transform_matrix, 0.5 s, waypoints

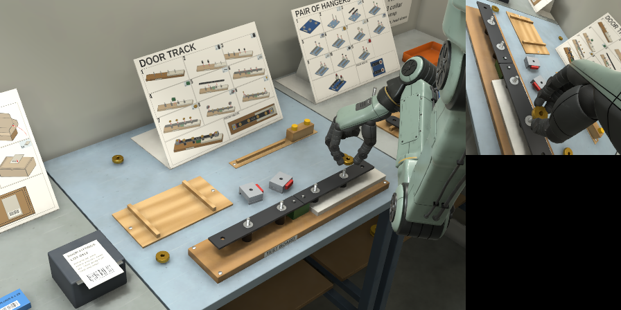R 517 -185 973, 0 0 -100, 64 77 0, 19, tips 20 36 148, 31 74 150, 8 74 149, -13 51 67. Base. Camera -393 662 1812, 71 -41 -57, -48 -88 4
matrix: -0.766 0.643 -0.001 0.517 0.643 0.766 0.001 -0.185 0.002 0.000 -1.000 0.973; gripper: 0.019; thumb: 0.020 0.036 0.148; index: 0.031 0.074 0.150; middle: 0.008 0.074 0.149; ring: -0.013 0.051 0.067
base: 0.000 0.000 0.000

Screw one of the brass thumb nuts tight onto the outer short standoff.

matrix: -0.763 0.646 -0.001 0.522 0.646 0.763 -0.001 -0.185 0.000 -0.002 -1.000 0.957; gripper: 0.005; thumb: 0.023 0.060 0.140; index: 0.029 0.061 0.145; middle: 0.008 0.063 0.144
